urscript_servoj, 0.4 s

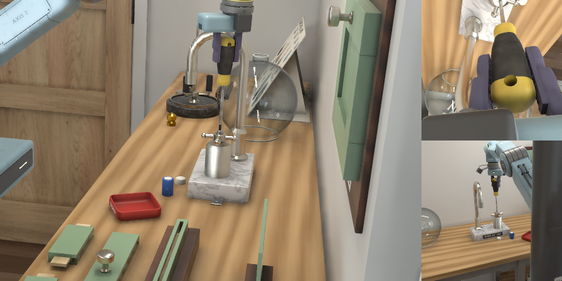R joints -9 45 -21 43 -23 116 17, 689 25 1144, -2 3 -100, -87 -49 0, 31. Torso joints 509. Base. Camera 791 -1356 1415, -9 94 -32, 99 12 6
servoj([-0.1604, 0.7916, -0.3596, 0.7553, -0.3956, 2.0205, 0.3009])
rq_move(146)
set_torso([0.509])
set_base([0.000, 0.000, 0.0000])

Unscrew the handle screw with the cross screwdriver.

servoj([-0.1186, 0.7497, -0.1604, 0.8255, -0.5360, 1.9663, -0.4978])
rq_move(252)
set_base([0.000, 0.000, -0.0001])
